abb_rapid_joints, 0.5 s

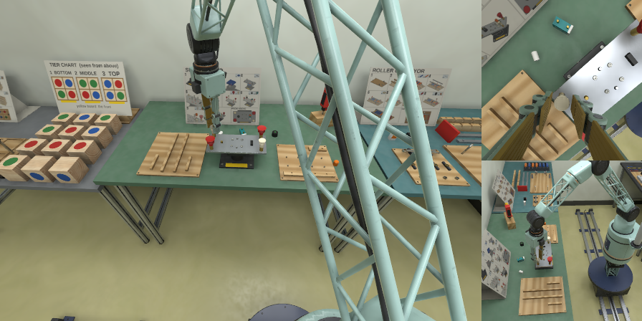R joints -26 38 91 0 50 -104, 774 372 151, 0 1 -100, -76 -64 0, 40. Torso joints 52. Camera 60 214 673, 69 3 -72, 5 -100 0
MoveAbsJ [-26.5,38.4,91.0,0.4,50.5,-103.9], vmax, fine, tool0;
g_MoveTo 40.1;
Set_torso [52.0];

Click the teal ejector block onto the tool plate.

MoveAbsJ [-21.8,41.0,86.2,0.3,52.8,-99.9], vmax, fine, tool0;
g_MoveTo 65.2;
